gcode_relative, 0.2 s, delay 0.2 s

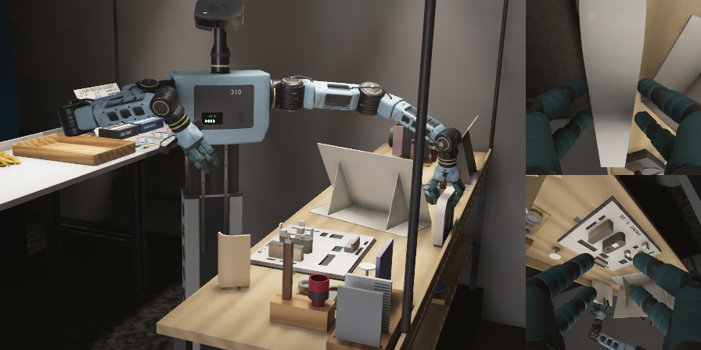R 382 -103 295, -12 54 -83, -98 -22 0, 34, tips 18 -25 131, 19 25 131, -19 25 131, -19 -25 131. L 280 735 107, -18 16 -97, -65 -76 0, 42, tips 18 29 131, 19 -30 131, -19 -30 131, -19 30 131. Base. Camera 2219 -425 743, -94 25 -25, 25 97 2

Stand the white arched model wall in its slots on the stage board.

T2 G91 G1 X0.0 Y0.0 Z0.0 A0.0 B0.0 C0.0 S10.6
T2 M100 (thumb) 0.0 -17.3 -6.7
T2 M100 (index) 0.0 27.8 -11.3
T2 M100 (middle) 0.0 27.2 -11.4
T2 M100 (ring) 0.0 -26.5 -11.4
